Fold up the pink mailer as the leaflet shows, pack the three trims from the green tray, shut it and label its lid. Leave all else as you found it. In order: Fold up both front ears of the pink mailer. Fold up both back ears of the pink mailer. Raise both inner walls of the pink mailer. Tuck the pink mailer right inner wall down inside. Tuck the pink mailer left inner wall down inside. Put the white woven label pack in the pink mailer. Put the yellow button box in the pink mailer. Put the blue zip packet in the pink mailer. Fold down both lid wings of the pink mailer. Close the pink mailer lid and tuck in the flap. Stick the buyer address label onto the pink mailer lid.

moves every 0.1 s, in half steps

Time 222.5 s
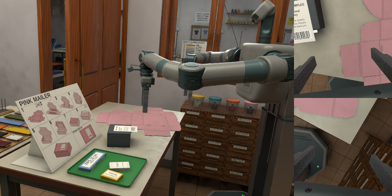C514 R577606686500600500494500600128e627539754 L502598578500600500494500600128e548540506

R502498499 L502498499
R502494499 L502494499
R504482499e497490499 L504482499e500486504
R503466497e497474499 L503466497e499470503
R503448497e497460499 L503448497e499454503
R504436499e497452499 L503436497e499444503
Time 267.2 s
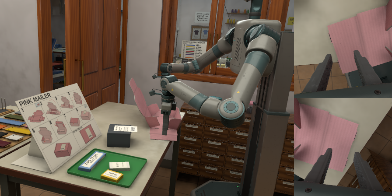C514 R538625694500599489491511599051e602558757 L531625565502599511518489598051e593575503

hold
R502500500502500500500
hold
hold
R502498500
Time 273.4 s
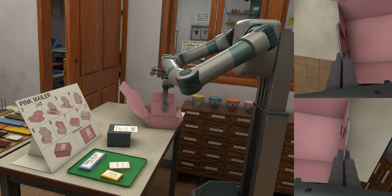C514 R534606658500599513505487599002e564545730 L531606602499599486505514599002e551548528

R508500551458500501500 L504502447542500497500
R507506556456500501500e598510613 L501506443544500499500
R503510556456500503500e605512605 L499510442544500499500
R503518558456502503500 L497516442544500499500
R503522558456502503500 L497522442544500499500
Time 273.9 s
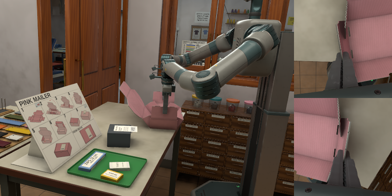C514 R535607668500599485505515599002e583546752 L531607592501599515505485599002e565547501

R505528556458500503500 L499528444544500499500
R504530552460500503516 L500530448540500499516
R502522538472500503500 L500522462528500501500
R501512522 L497512478
L499504492506500501500
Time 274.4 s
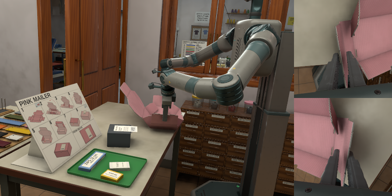C514 R536613678498591459504541591018e599546764 L531613582502591541505459591018e581548486

R501496506498502500510 L499496494502500500511
R502468514502502500500 L500468486498500500500
R503438526502500500505 L501438476496502502512
R504420536500500500500 L503420473493510505500
R507424541492500501496 L504422479493524509516
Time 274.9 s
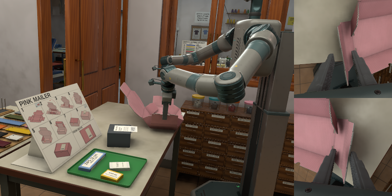C514 R536608681498591459505541591033e600542767 L530607579502591541506459591041e581544484

R507444545480500500500 L504438496492546517500
R506464548468500502494 L501454510491566525516
R504482548460500503500 L503470524492582531500
R504494548458500503497 L504482532492590535517
R501506542460500503500 L504492536494594535500
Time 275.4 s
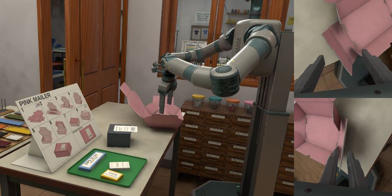C514 R537599691497581441504559581020e612537774 L530597580502594534552470580090e575539486

R502516532466500502500 L503500540496596537516e464496532
R500528520474500503500 L503510544498598536500e469500530
R501540510482500502496 L503520546500598538516e473506529
R502548502488500501500 L504526550502598536500
R504550498492500501500 L504528548504594534500
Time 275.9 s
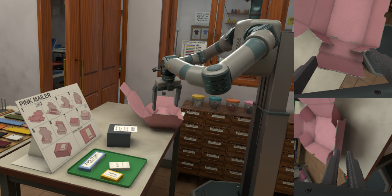C514 R536605696496568427503573568016e617541774 L531599589500595532596491528122e569540492

R504536496 L504520536505568526500
hold
R502506498500502500500
L502498500500504502500
hold
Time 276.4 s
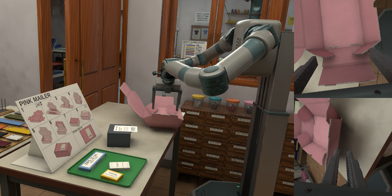C514 R537610695496567426503574567016e617543773 L531602594499594534600501498122e568541494

hold
R499512490 L498522500500502500500
R497526478 L494546503
R498534470500498500500 L494560503500504500500
R498532468 L494556501500504502503
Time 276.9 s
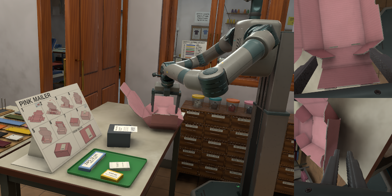C514 R536612694496567426504574567016e616546772 L530606594500594534600501497122e568544495

R498526470 L496544498
R499520472 L500532500
R501514474 L502524500
R501510474500500500507 L502520500
R500500466496500500500e487508489 L500514502
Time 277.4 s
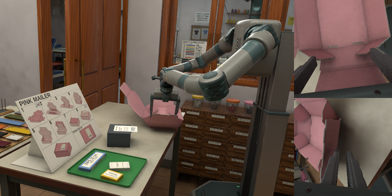C514 R536617687496567426503574567021e614550769 L529614594499594534600502495125e569547496

R499490456490500501511 L503510506
R498482448486500502500 L504508514
R497480444482500502510 L507508521500500498495
R497484444480500500500 L507508529500500500500
R499488442480500500508 L508504533500500500488
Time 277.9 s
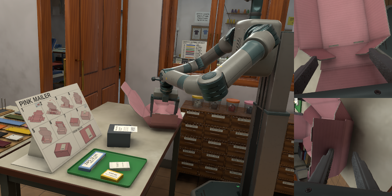C514 R535615678496560420502580559042e613553766 L529615597499594534600503496120e568548498

R499494442480500500500 L508504533
R499496444482500502505 L508504531500502500490
R500498448 L507506525
R500498452492502501505 L508510519500502500489
R501498456 L510514515
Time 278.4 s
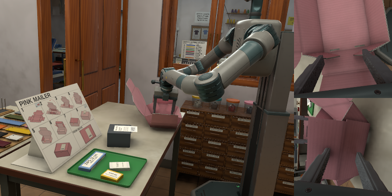C514 R535615667496550414502586550060e612559761 L530614602498594534600504495089e566549502

R499498460498500500503 L509516511500500500487
R500500464 L511520507
R498502466 L508520503500500498486
R499504472 L510524501
R499506476 L508522501500500496485
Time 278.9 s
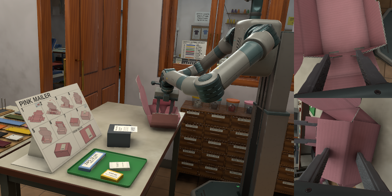C514 R534615661496550413502587550063e610562759 L530616604498594535600504495061e567550503

R501506478 L508526499497500494500
R502504482 L506524499499500490487
R502502482 L508528497499500488500
R501500488500500500503 L506526497499500488500
L505524495497498490486
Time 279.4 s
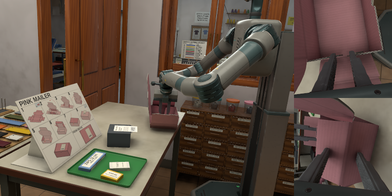C514 R534616659496550414502586550065e609562758 L531618605502594535600500494030e566551504

L505524495
hold
R503500494
hold
hold
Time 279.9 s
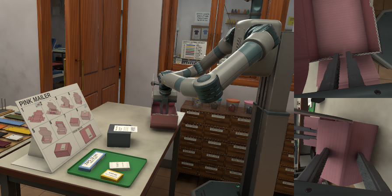C514 R534616658495550414502586550066e609563758 L531619604504594535600497495016e566552505

R505504491520500498500
R505506491542500497497
R505508491558500497500
R503512494564500497497
R501518494568500498500
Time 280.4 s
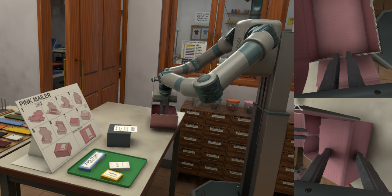C514 R535617657497574433504567574061e601556759 L531619604504594535600497495015e566552505

R499524494568500498500
R497530494570500498500e402484439
R498534496570500498500e400492423
R498540500570500498500e401498409
R498544504568502498494e408504402
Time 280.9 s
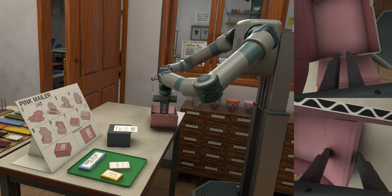C514 R535624656499597474504526596057e583553747 L531619604505594535600497495015e566552505

R497548510560502499500
R498546516548500500490
R500532520530500500500
R503518522516500500486
R503506524506500499500
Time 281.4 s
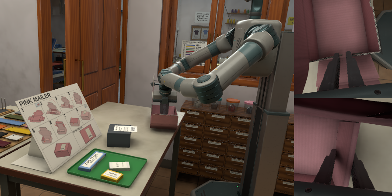C514 R535631659499600499505501600031e573554735 L531619604505594535600497495015e566552505

R503502522502500500469
R502500518
R501502512 L504514498
hold
hold
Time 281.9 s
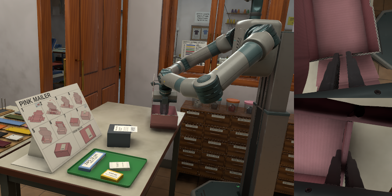C514 R535631661499600500505500600008e574554736 L531619604504594535600497495016e566552505

hold
R500512502
R500522502
R500532502
R500540504
R500542504
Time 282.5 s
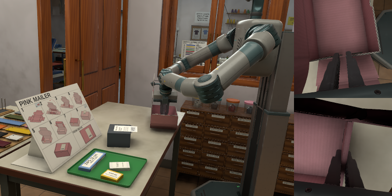C514 R535631661499600500505500600009e574554736 L531619604504594535600497496016e566552505

hold
hold
R502536504
hold
hold
R502524504 L504486498498500498520
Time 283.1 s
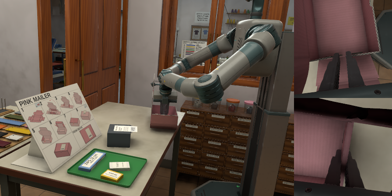C514 R534632661499600500505500600009e574554736 L531619604504594535600497496015e566552505

R502516504 L503458494498498498530
R502510504 L506440481499490494500
R504504504 L501426474503476490495
R504502504 L500418452506454481500e520458443
R504500502 L502420433511432473490e538458429
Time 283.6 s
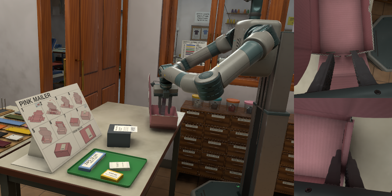C514 R534632661499600500505500600009e574555736 L531608600505593536599492507040e566547500

L503428419514416464500
R504500502 L502438413517410458494
L502452413522410451500
L500468415528412444497
L501484421533416440500
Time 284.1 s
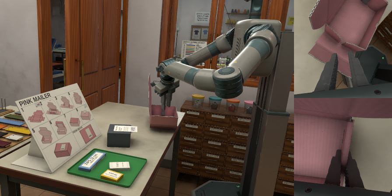C514 R534632662499600500505500600009e574554736 L531596583506586551572461558025e580540482

L499498426539420437496
L498510430541424439500
L495522436539428441496
L495550460525444457500
L496574484509464473500
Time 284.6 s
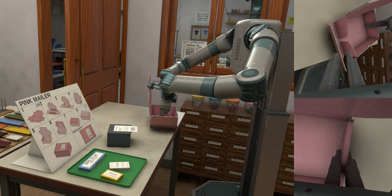C514 R535632662499600500505500600009e574554736 L530599569505567574513426566017e597540472

L500566502498482486500
L501540506
hold
hold
hold
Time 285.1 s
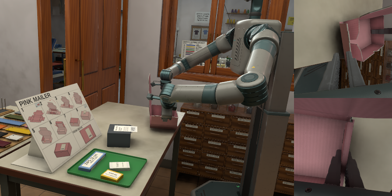C514 R535632662499600500505500600009e574554736 L530608569504567574503426567017e597543473

hold
hold
hold
L502498504
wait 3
L499526508e491512511
